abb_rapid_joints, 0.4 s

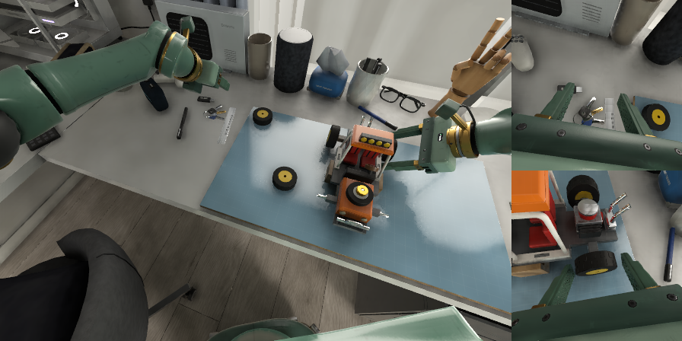R joints 121 94 -127 112 -78 38 -76, 491 -385 44, 49 49 -72, 84 -47 25, 74. L joints 100 13 -92 62 -126 52 14, 760 17 93, 58 -34 -74, -50 -87 0, 68. Torso joints 180. Base. Head -9 56. Camera 211 -12 459, 55 -9 -83, -16 -99 0
T_ROB_R: MoveAbsJ [121.0,93.7,-127.1,112.5,-78.2,37.8,-76.3], vmax, fine, tool0;
T_ROB_R: g_MoveTo 73.6;
T_ROB_L: MoveAbsJ [99.8,13.2,-91.8,62.1,-126.1,52.4,13.8], vmax, fine, tool0;
T_ROB_L: g_MoveTo 68.3;
Set_torso [179.8];
Set_base [0.0,0.0,0.0];
Set_head [-9.3,56.0];

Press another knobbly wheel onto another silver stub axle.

T_ROB_R: MoveAbsJ [123.4,98.9,-115.2,119.2,-87.0,51.8,-69.2], vmax, fine, tool0;
T_ROB_R: g_MoveTo 67.6;
T_ROB_L: MoveAbsJ [90.5,10.1,-84.2,59.4,-102.1,40.6,-27.7], vmax, fine, tool0;
